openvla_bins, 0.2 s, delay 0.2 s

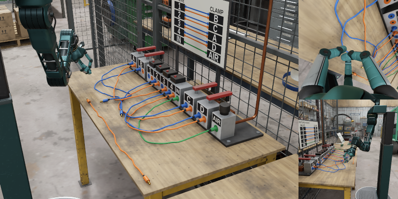R -321 -159 1903, 54 70 47, 58 9 -81, 10, tips 0 -14 153, -10 -6 133, -13 7 152. Base. Camera 1605, -2 -90 -44

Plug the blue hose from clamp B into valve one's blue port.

136 137 114 128 143 135 18 128 128 128 128 128 128 128 128 128 128 128 128
